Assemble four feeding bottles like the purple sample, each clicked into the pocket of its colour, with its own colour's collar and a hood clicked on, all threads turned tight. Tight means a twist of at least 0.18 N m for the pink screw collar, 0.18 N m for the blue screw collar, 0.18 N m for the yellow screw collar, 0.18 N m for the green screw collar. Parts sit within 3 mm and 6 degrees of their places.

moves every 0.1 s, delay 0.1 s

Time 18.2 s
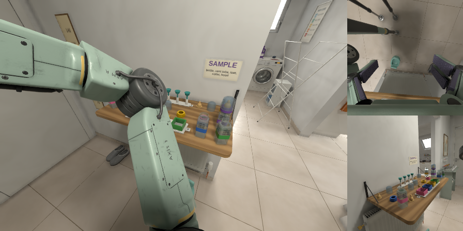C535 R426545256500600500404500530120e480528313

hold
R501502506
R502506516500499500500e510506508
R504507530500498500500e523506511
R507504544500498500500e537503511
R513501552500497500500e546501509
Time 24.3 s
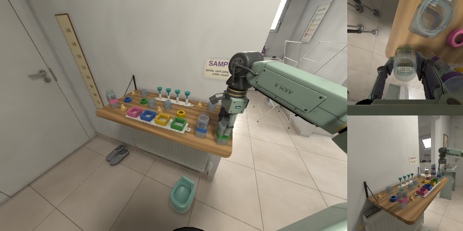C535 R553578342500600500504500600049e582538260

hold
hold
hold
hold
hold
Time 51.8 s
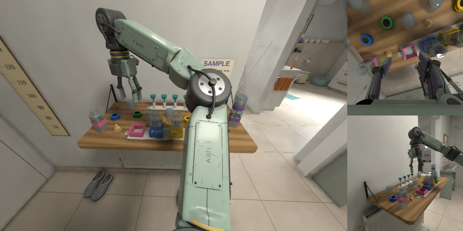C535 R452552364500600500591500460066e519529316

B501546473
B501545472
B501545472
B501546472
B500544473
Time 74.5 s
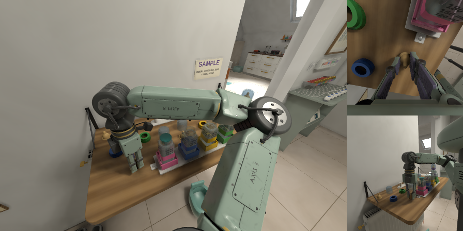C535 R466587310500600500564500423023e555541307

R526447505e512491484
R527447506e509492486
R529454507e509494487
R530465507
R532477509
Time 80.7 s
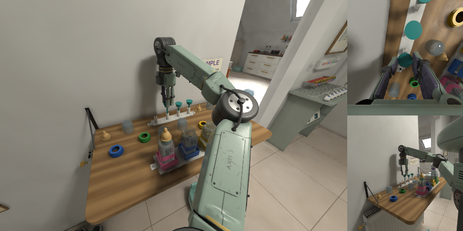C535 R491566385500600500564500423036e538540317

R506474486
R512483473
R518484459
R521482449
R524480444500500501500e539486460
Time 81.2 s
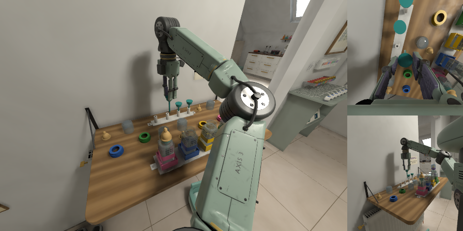C535 R496553370500600501564501423036e549533306

R524481444e535486456
R523480443501500503500
R522479445502500505500
R522479447503500505500
R521483452502500504500e524500459
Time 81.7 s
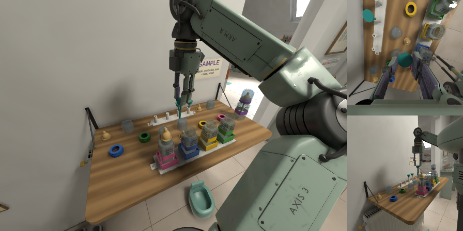C535 R509542340495600506564508423036e568530281

R516494463499500501500e516498465
R511505475497500498500e508496477
R503516489495500495500e501497492
R498524500494500494500
R497531503495500496500
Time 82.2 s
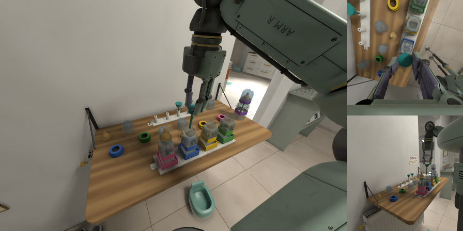C535 R514544326498600503564504423036e572529272

R499533502
R500529500
R500523500
R500513500
hold
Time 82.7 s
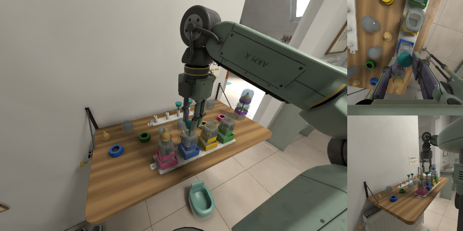C535 R514559327500600500564500423036e576534271

hold
hold
R500503500
R501507501
R501507501
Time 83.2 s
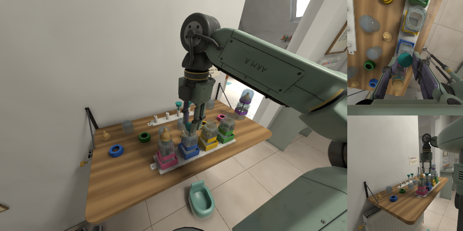C535 R514560327500600500564500423036e576534271

R500505500
R500504500
R500503500500500500516
R500502500
hold
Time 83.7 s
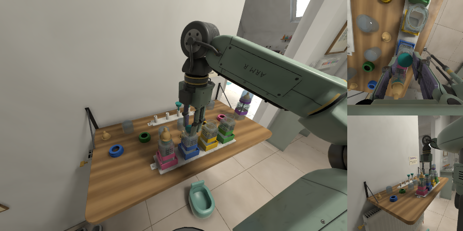C535 R514562327500600500564500423039e577535271

hold
hold
hold
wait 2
R500491502
R499483506
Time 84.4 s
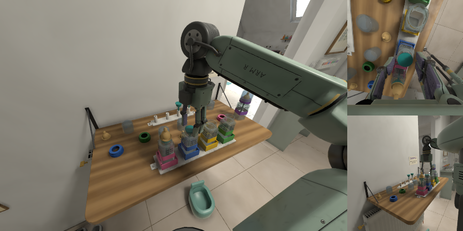C535 R514561327500600500564500423052e576535271

R498487518
R496496533500500500503
R494502549e482499534
R493505558500500499505e477501541
R492509561e474503542
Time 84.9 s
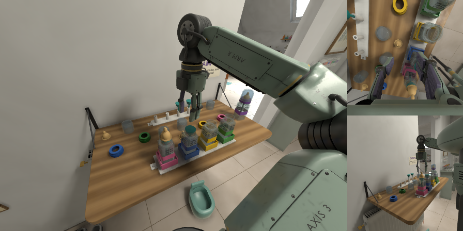C535 R512559347500600499564499423057e568532286

R492511564501500500503
R492512565
R492512562502500500500
R493510558
R494508551
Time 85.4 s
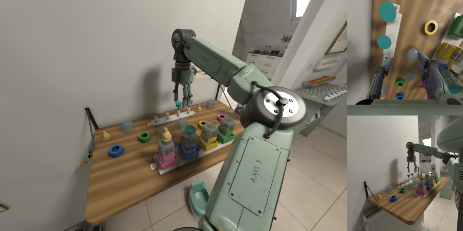C535 R508564381500600499564499423060e549536308

R495509536
R497510522
R499506511
R500502503
hold
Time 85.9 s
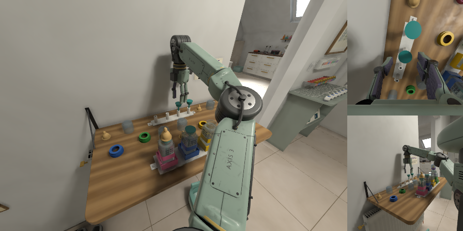C535 R506568392500600500564500423060e541539315

hold
R500505500500500500496
R501510500500500500493
R501511500
R500508500
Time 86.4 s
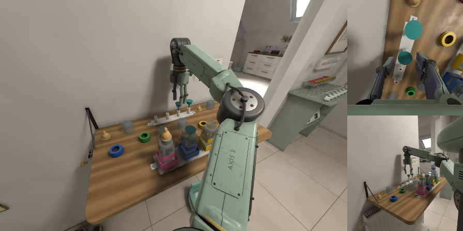C535 R507571392500600500564500423053e542540315

R500505500
R500503500
R500502500
hold
hold
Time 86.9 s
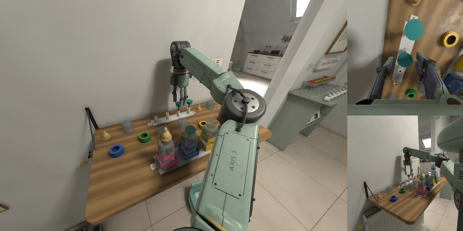C535 R507573392500600500564500423053e543541315

R500500500500500500480
hold
hold
hold
hold
hold
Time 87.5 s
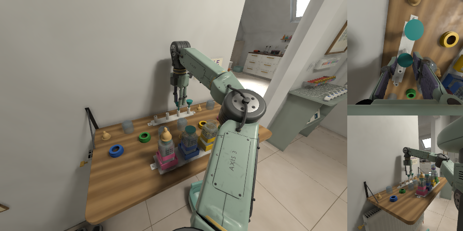C535 R507573392500600500564500423037e543541315

hold
hold
R500488500
R500475500
R500467499
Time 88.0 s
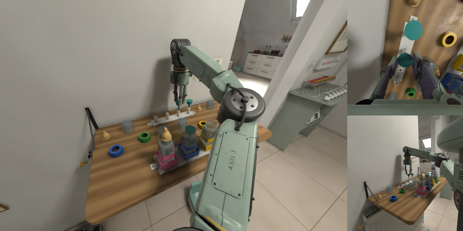C535 R507568392500600500564500423036e541539315

R502466496
R508474485
R515482472
R522484459
R527483450
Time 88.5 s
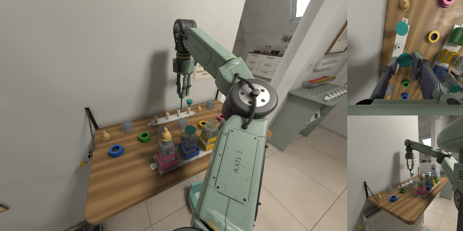C535 R512554381500600500564500423036e547532306

R529481445501500501500e543492457
R529481446502500501500e540495455
R530480445503500503500
R528479447505500504500
R527480450505500504500
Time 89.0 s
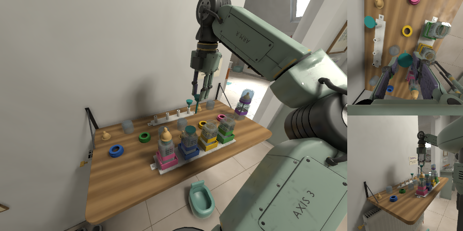C535 R528544351497600508564508423036e569529280

R524483454504500504500
R519493465501500501500
R513504476497500499500e507501480
R505516492492499497500e499497495
R499524502490500495500e495496507
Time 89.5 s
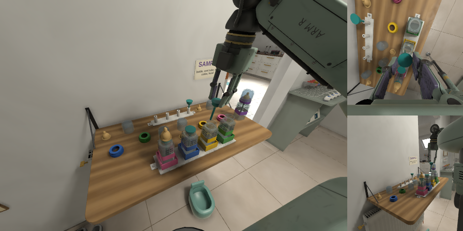C535 R536542335496600507564508423036e576530265

R497530505493500496500e499502508
R498533503497500498500
R500529501
R500523500
R500513500
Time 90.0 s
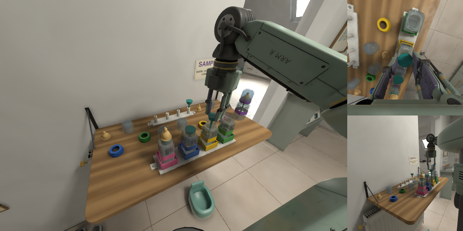C535 R536558337500600501564500423036e578534266

hold
hold
hold
R500504501499500500500
R500507501
R500508500
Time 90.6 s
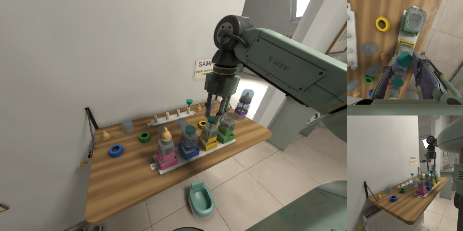C535 R536560337500600500564500423036e579535266

R500506500
R500504500
R500503500500500500516
hold
hold
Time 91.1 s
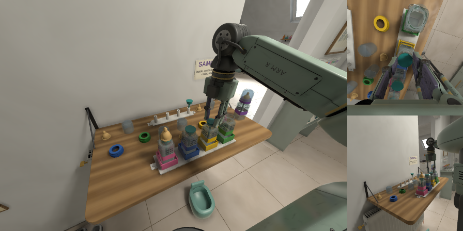C535 R536562337500600500564500423039e579536266

hold
hold
hold
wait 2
R500491502
R499483506
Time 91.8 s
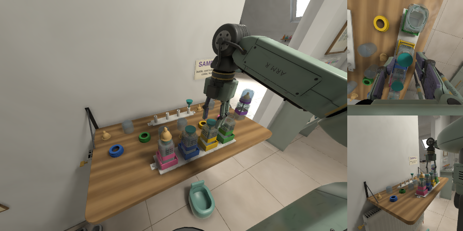C535 R536562337500600500564500423052e579535266

R496487517
R493496531500500500503
R490502546
R487505556500500500505
R486509561
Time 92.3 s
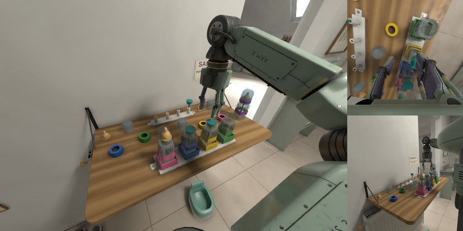C535 R532558353500600499564499423056e569532283

R486512562
R487513561502500500503
R487512560
R487510556
R488508551
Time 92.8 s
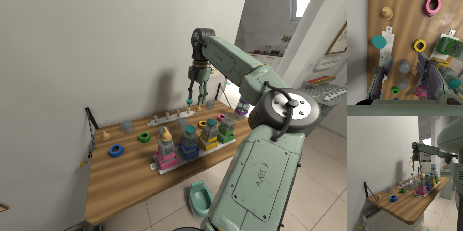C535 R525564386499600499564500423060e549537309

R492509536
R495510521
R499507509501500499500
hold
hold
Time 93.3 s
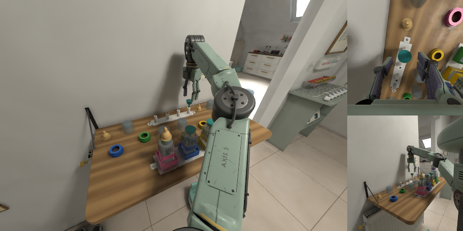C535 R522568399500600499564499423060e538540317

hold
R500505501501500500495
R500510501501500500493
R500510500
R500507500
